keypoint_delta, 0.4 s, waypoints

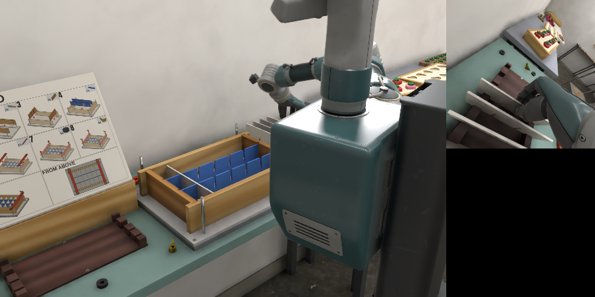R 207 616 1442, -2 100 -1, 78 2 63, 1, tips 15 39 124, 21 54 125, 4 55 126, -10 40 66, -21 39 59. Base. Camera 660, -1 43 90, 100 3 0

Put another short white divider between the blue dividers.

R500472500504500503497500497t501510496i499489495m501497498r500500500l500500500 B500500500
